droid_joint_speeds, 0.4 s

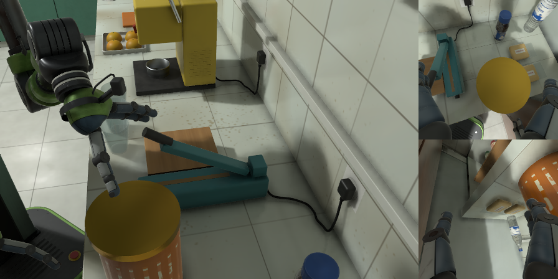R joints -15 2 112 -46 -92 -64, 587 -190 944, 64 1 -77, 9 99 9, 126, tips 0 -75 146, 12 74 147, -12 74 147. L joints -20 25 113 6 -82 122, 672 64 1126, 60 27 -75, 42 -91 1, 126, tips 0 102 128, 12 -102 129, -12 -102 129. Torso joints 649. Camera 1046 -285 1580, -41 64 -65, 84 55 1

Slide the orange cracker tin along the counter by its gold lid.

[0.00, 0.00, 0.00, 0.00, 0.00, 0.00, 0.00, 0.000, 0.000, 0.000, 0.000, 0.000, 0.000, 0.000, 0.000, 0.000, -0.01, -0.03, 0.09, -0.01, -0.06, 0.01, 0.00, 0.000, 0.000, 0.000, 0.000, 0.000, 0.000, 0.000, 0.000, 0.000, 0.000]
